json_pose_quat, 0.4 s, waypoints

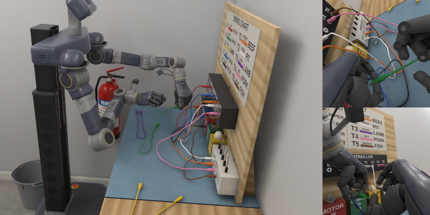R 490 -75 193, 93 2 -37, 28 -67 68, 11, tips 18 28 106, 18 66 108, 6 44 74, -10 40 66, -21 39 60. L 564 -64 159, -2 3 -100, -38 92 3, 0, tips 18 -36 105, 19 -56 107, 7 -45 63, -10 -43 56, -22 -42 51. Base. Camera 468 -1442 786, 0 91 -41, 100 3 7
{"right": {"position": [0.490, -0.075, 0.193], "rotation": [0.220, 0.755, 0.338, 0.516], "gripper": 0.011, "thumb": [0.018, 0.028, 0.106], "index": [0.018, 0.066, 0.108], "middle": [0.006, 0.044, 0.074], "ring": [-0.010, 0.040, 0.066], "little": [-0.021, 0.039, 0.060]}, "left": {"position": [0.564, -0.064, 0.159], "rotation": [0.006, 0.195, -0.981, -0.016], "gripper": 0.000, "thumb": [0.018, -0.036, 0.105], "index": [0.019, -0.056, 0.107], "middle": [0.007, -0.045, 0.063], "ring": [-0.010, -0.043, 0.056], "little": [-0.022, -0.042, 0.051]}, "base": [0.000, 0.000, 0.000]}

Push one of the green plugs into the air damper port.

{"right": {"position": [0.489, -0.079, 0.193], "rotation": [0.219, 0.755, 0.337, 0.517]}, "left": {"position": [0.562, -0.068, 0.160], "rotation": [0.005, 0.195, -0.981, -0.018], "thumb": [0.020, -0.049, 0.099], "index": [0.022, -0.041, 0.097], "middle": [0.007, -0.045, 0.064]}, "base": [0.007, 0.019, 0.000]}
